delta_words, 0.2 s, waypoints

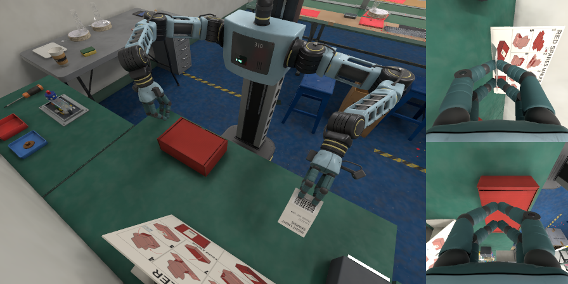R -200 525 551, 24 95 -18, 56 2 83, 0, tips 19 -5 130, 19 8 130, -19 7 131, -19 -6 130. L 256 514 218, -45 57 -69, -31 -82 -47, 0, tips 19 5 131, 19 -7 130, -19 -5 131, -19 6 130. Base. Camera 1489, -1 78 63, 100 1 0

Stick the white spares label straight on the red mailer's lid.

R right 1 tipaway 0t500502499i500497499m500497499r500503498 L left 52 down 2 away 46 tipaway 0t500490495i500512494m500514493r500486493 B500500500
